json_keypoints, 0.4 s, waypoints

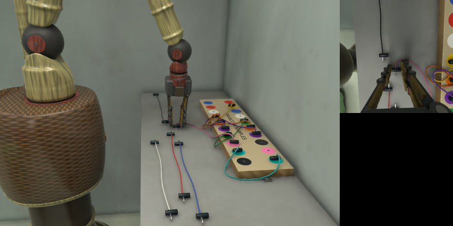R 464 -110 28, 3 14 -99, 96 -27 -1, 29. Base. Camera 56 -1056 475, 35 86 -37, 93 -37 0
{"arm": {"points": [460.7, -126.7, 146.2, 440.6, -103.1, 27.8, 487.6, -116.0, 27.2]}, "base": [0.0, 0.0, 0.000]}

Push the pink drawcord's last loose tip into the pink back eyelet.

{"arm": {"points": [469.0, -206.2, 282.7, 460.8, -155.6, 171.8, 505.4, -169.1, 172.1]}}
